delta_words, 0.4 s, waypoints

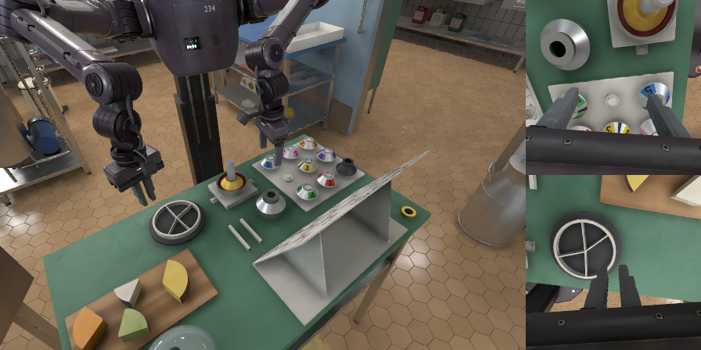R -282 498 476, 0 100 -1, -63 -1 -78, 13. L 22 515 678, 0 100 1, -44 -1 90, 84. Base. Camera 1505, 0 67 75, 100 0 0

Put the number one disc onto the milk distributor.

R left 1 tipaway 0 L right 135 down 32 away 13 cw 15 B500500500
